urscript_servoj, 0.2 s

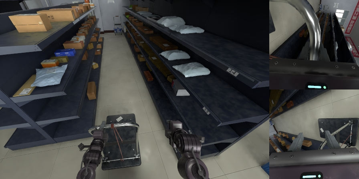R joints -22 14 -17 135 25 -66 -94, 452 -190 871, 70 0 -71, -71 0 -70, 60. L joints -22 16 -19 105 21 -4 -79, 518 194 797, 98 -1 -19, 19 1 98, 23. Torso joints 695. Base. Head 0 40. Camera 139 -2 1416, 76 0 -65, 0 -100 0
servoj([-0.3806, 0.2389, -0.2969, 2.3535, 0.4442, -1.1479, -1.6420]) # right
rq_move(116) # right
servoj([-0.3798, 0.2767, -0.3299, 1.8395, 0.3702, -0.0685, -1.3755]) # left
rq_move(202) # left
set_torso([0.695])
set_base([0.000, 0.000, 0.0000])
set_head([-0.0012, 0.7019])

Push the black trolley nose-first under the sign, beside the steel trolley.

servoj([-0.3812, 0.2462, -0.3031, 2.3565, 0.4534, -1.1469, -1.6421]) # right
servoj([-0.3801, 0.2865, -0.3289, 1.8391, 0.3644, -0.0611, -1.3786]) # left
rq_move(255) # left
set_base([0.020, -0.018, 0.0176])
